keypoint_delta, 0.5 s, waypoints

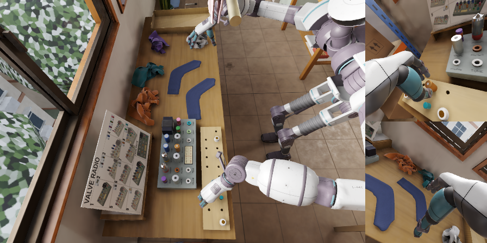R 66 816 1033, 0 100 0, -100 0 -4, 119, tips 21 -14 152, 30 130 154, 6 130 155. L 56 983 170, -1 100 0, 77 1 64, 35, tips 21 -30 153, 34 -85 155, 9 -86 155. Base. Camera 1867, -6 86 51, 100 7 0

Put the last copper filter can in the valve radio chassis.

R500500500i500500500m500500500 L500516500478500483522500520t501492500i500509500m500509500 B500500500
